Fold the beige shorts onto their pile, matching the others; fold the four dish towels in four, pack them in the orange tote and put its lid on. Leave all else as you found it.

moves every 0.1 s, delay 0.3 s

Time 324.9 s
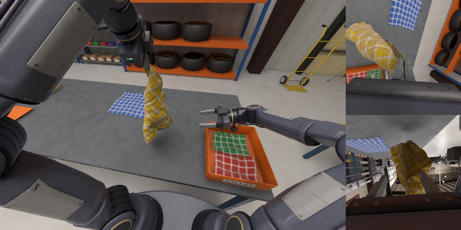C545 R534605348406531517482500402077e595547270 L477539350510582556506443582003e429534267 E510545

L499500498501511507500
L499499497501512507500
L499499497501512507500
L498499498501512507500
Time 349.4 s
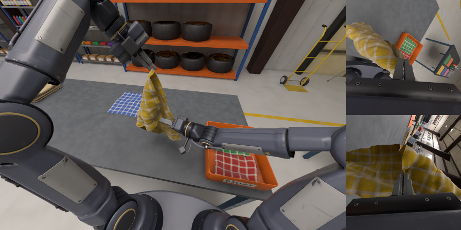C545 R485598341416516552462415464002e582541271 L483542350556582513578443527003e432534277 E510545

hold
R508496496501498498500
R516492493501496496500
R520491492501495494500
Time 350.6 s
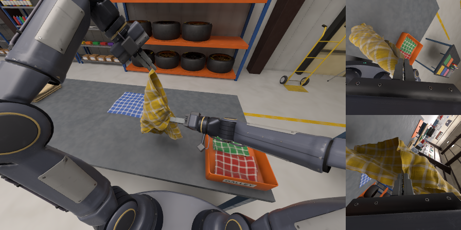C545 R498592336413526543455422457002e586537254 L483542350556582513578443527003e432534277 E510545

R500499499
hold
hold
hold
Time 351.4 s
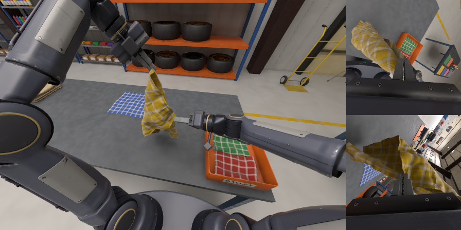C545 R502591335413529541454423456002e585537250 L483542350556582513578443527003e432534277 E510545

hold
hold
hold
hold
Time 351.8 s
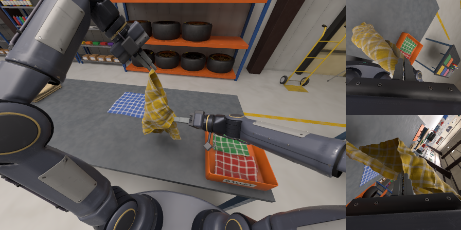C545 R502591335413529541454423456002e585537251 L483542350556582513578443527003e432534277 E510545

hold
hold
hold
hold
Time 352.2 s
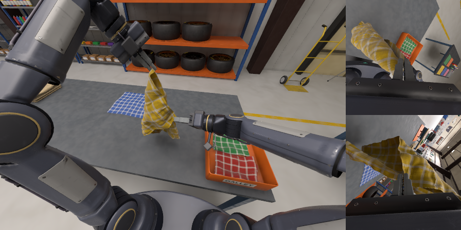C545 R502591335413529541454423456002e585537251 L483542350556582513578443527003e432534277 E510545

hold
hold
hold
hold
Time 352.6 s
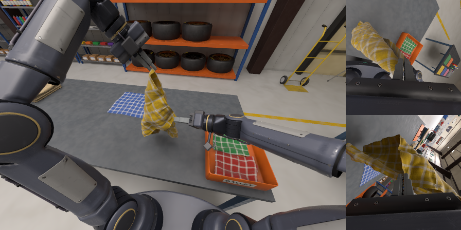C545 R502591335413529541454423456002e585537251 L483542350556582513578443527003e432534277 E510545

hold
hold
hold
hold
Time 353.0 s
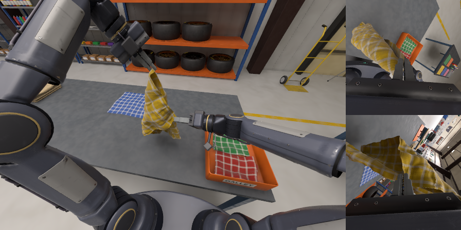C545 R502591335413529541454423456002e585537251 L483542350556582513578443527003e432534277 E510545

hold
hold
hold
hold
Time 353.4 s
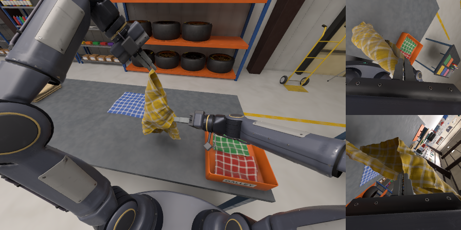C545 R502591335413529541454423456002e585537251 L483542350556582513578443527003e432534277 E510545

hold
hold
hold
hold
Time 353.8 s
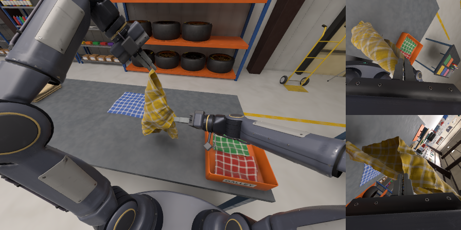C545 R502591335413529541454423456002e585537251 L483542350556582513578443527003e432534277 E510545

hold
hold
hold
hold
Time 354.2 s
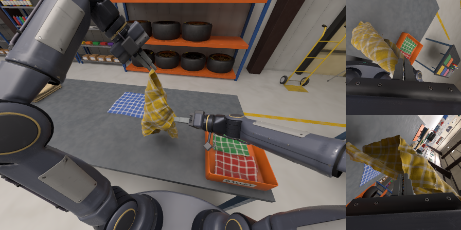C545 R502591335413529541454423456002e585537251 L483542350556582513578443527003e432534277 E510545

hold
hold
hold
hold
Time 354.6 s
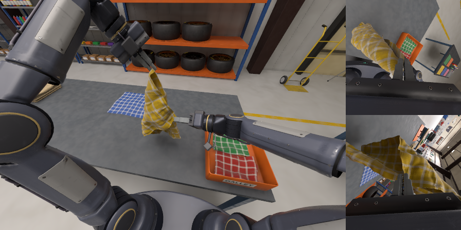C545 R502591335413529541454423456002e585537251 L483542350556582513578443527003e432534277 E510545

hold
hold
hold
R501495494502498494500 L498500494500496500500
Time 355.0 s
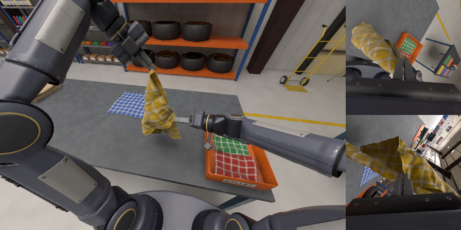C545 R502591335413529541454423456002e585537251 L483542350556582513578443527003e432534277 E510545

R503490490503495489500 L497501490499493501500
R504487487504494487500 L495500487499491501500
R505488488504494487500 L496500487499491501500
R505489489504494487500 L496501488500491502500
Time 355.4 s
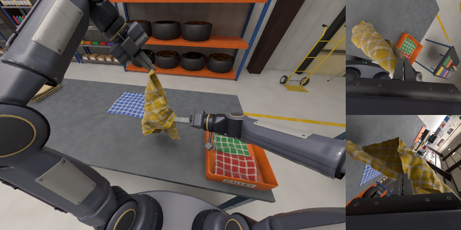C545 R502590333414533539451427453002e585536249 L482543348555582514577443530003e432534276 E510545

R505488488504494486500 L496501488500491502500
R505488488504494486500 L496500488499491501500
R505488488505494487500 L496500487499491501500
R505489489504494487500 L496501487499492501500
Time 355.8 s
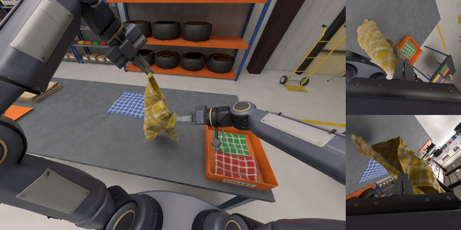C545 R504585329418547534442439445002e583535241 L481543344551584521574445540003e428534269 E510545

R505488488504494487500 L496501487499491501500
R505488488504494487500 L496500488499491501500
R506488488504494487500 L496500488499491502500
R506488489504494487500 L496501488499491502500
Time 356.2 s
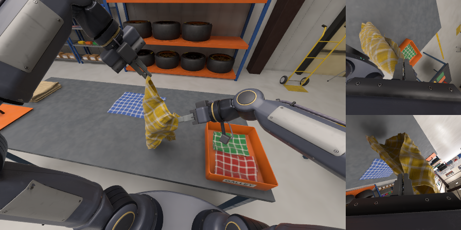C545 R506581325426560531437454437002e581535236 L479544339547584525569447549003e425535264 E510545

R506488489504494487500 L496501488499491501500
R506488489504494487500 L495501488499491501500
R506487489504494487500 L495500488499492502500
R506487489505494487500 L496500487499492502500
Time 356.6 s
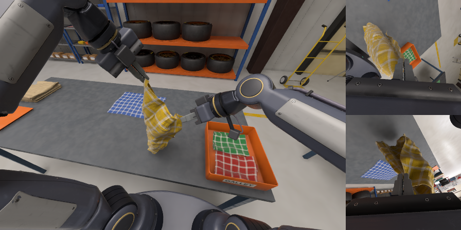C545 R509576320436571529436471429002e581535233 L477544335541586530563449559003e422536259 E510545

R506488490504494487500 L496501487499491501500
R506488489504494487500 L496501487499491501500
R506488489504494487500 L495501488499491501500
R507487489504494487500 L496501488499491502500
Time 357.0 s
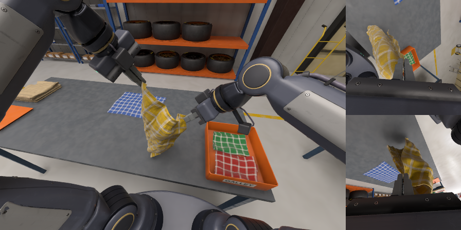C545 R511571316448580528438487423002e581535233 L475545330536587534556451567003e419537256 E510545

R507487490504494487500 L496501488499491502500e493504496
R507487490504494486500 L496501488499491501500
R506487490504494486500 L495501487499491501500
R506487489504494487500 L495500487499491501500
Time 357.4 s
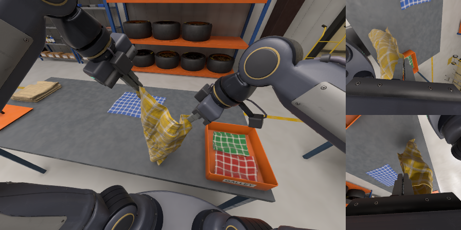C545 R514566312461587529444502417002e581535234 L473545325529588537548453574003e417538253 E510545

R506486489504494487500 L496500488499491501500
R507486490504494487500 L496501487499491502500
R507487491504494487500 L495501488499491502500
R507487490504493487500 L496501487499491501500
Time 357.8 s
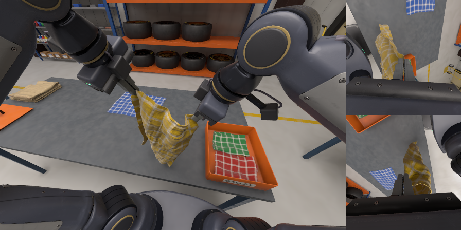C545 R517560308476592531453517413002e581535237 L471546320523589540538454580003e415539251 E510545

R506486490504494487500 L496501487499491501500
R506486490504494487500 L496501487499492501500
R507486490504494487500 L496501488499492501500
R507486490504494486500 L496501488499491502500
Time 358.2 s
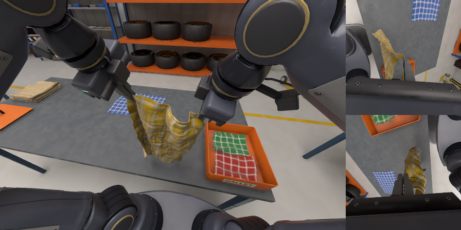C545 R519555304490593535466530411002e581534240 L470547315516590541528456585003e414540249 E510545

R506487491504495487500 L496501488499491502500
R504491494503496492500 L497500492
hold
hold
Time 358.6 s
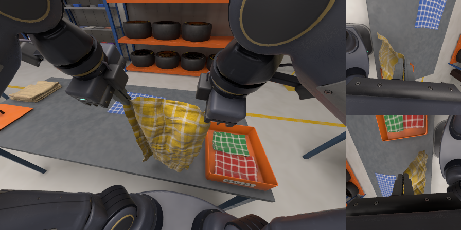C545 R522549300505591540480540411002e580534245 L468547311509591542519458589003e413541248 E510545

hold
hold
hold
L501500500
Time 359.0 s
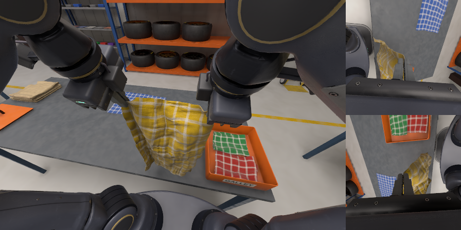C545 R523547299508590542484543411002e579534246 L467547309507591541516458589003e413541248 E510545

R500500500 L501501500
hold
hold
hold
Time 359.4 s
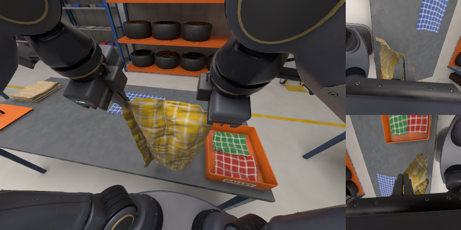C545 R523547299508591542484542411002e579534246 L467547310507591541516458589003e413541248 E510545

hold
R504500499 L498499500
R506500499 L495499501
R508500498 L493499501
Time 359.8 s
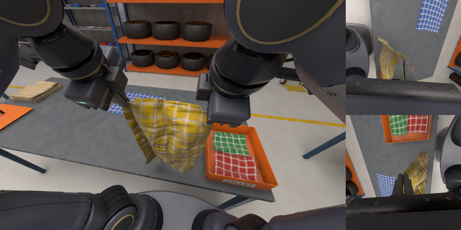C545 R522547300507591542484542411002e579534246 L467548310507591541516458589003e413541248 E510545

R507499498 L493499501
R507499498 L493499501501499500500
R507500499 L494499501
L496500500
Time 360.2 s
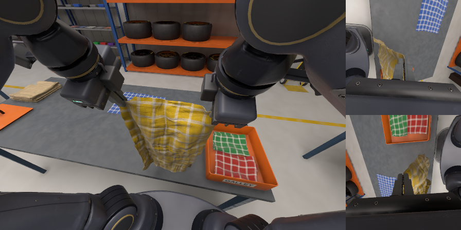C545 R525548299507591542484542411002e580534243 L465547310508591541516458589003e413541247 E510545

hold
hold
hold
hold
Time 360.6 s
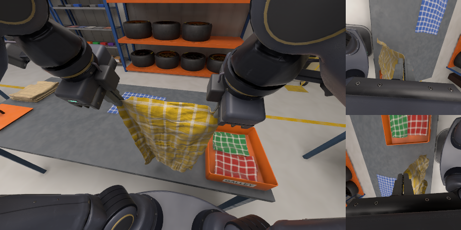C545 R527547299507590542484543411002e580534240 L463547311507590542516457589003e412542246 E510545

hold
hold
hold
hold
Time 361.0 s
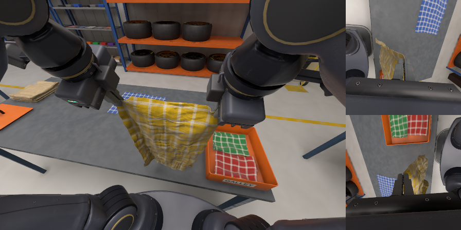C545 R527547299507591542484543411002e580534240 L463547311507590542516457589003e412542245 E510545

hold
hold
hold
hold
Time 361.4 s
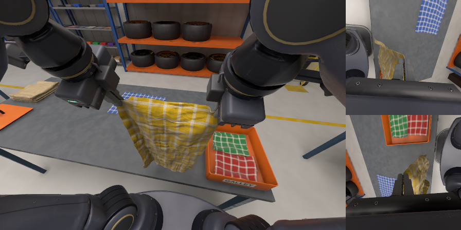C545 R527547299507591542484542411002e580534240 L463547311507590542516457589003e412542246 E510545

hold
hold
hold
hold
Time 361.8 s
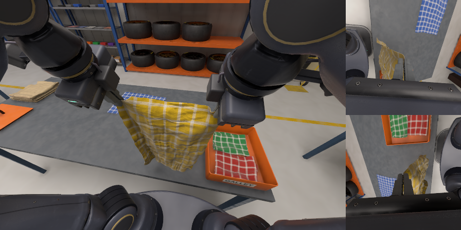C545 R527547299507591542484542411002e580534240 L463547311507590542516457589003e412542246 E510545

hold
hold
hold
hold
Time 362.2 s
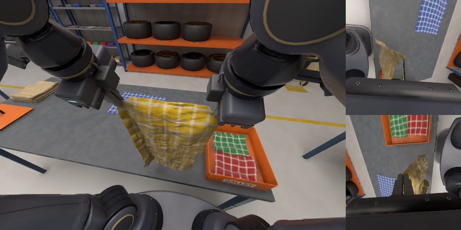C545 R527547299507591542484542411002e580534240 L463547311507590542516457589003e412542246 E510545

hold
hold
hold
hold
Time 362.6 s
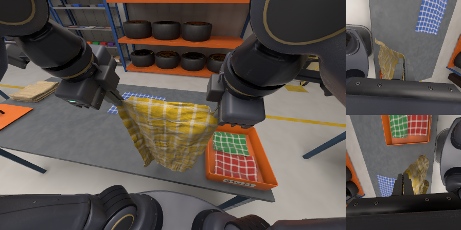C545 R527547299507591542484542411002e580534240 L463547311507590542516457589003e412542246 E510545

hold
hold
hold
hold
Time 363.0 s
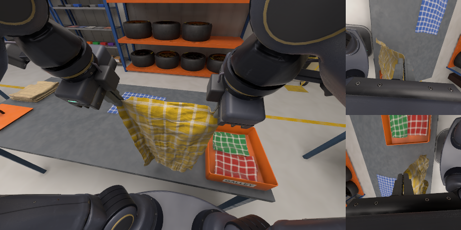C545 R527547299507591542484542411002e580534240 L463547311507590542516457589003e412542246 E510545

hold
hold
R503514500 L498514501
R505528500 L497528502
R505533501500500499500 L497533502499501499500
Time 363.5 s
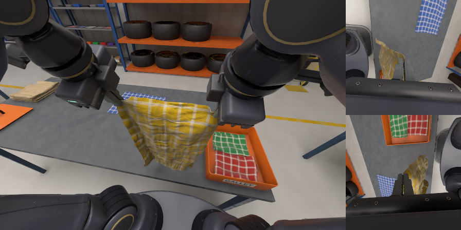C545 R527547299507591542484542411002e580534240 L463547311507590542516457589003e412542246 E510545

R503530502 L498530504
R503527507 L499527508
R504523511 L501524511
R504520516 L503520516
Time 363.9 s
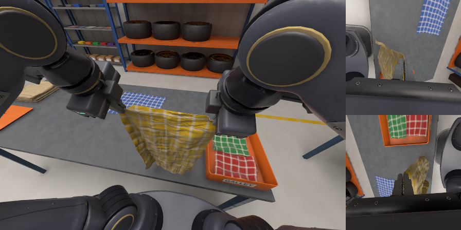C545 R528556300508590542484543411002e581535233 L462556311508591542516457589003e409544242 E510545

R504519520 L504518521
R505519523 L504518523
R505518523500500500500 L504518523
R505519522 L504519521
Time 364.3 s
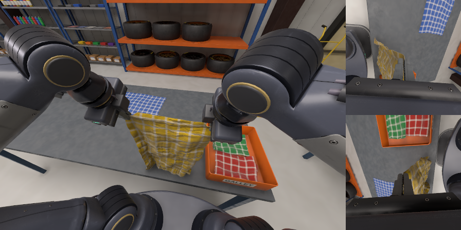C545 R529567304508591542484543411002e582535231 L462567316509591541516458589003e409545240 E510545

R504520521 L504520521
R504520520 L503519520
R504520520 L503520520
R505520520 L503520520
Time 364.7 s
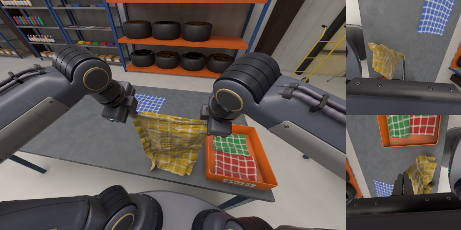C545 R531575313508591541484542411002e581535235 L464575325508591541516458589003e411542243 E510545

R505520520 L504520520
R504521520 L504520520
R504521520 L504520520
R504521520 L503521520
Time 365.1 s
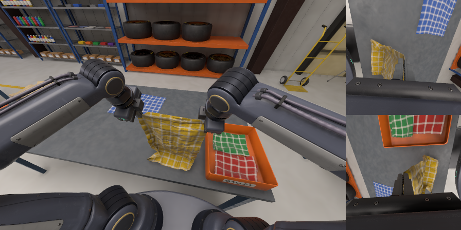C545 R533583322508591541484542411002e581534241 L466583334509591541516458589003e415540248 E510545

R505520520e503503521 L503520520
R504520519 L503520520
R504520519 L504520520
R504520519 L504520519
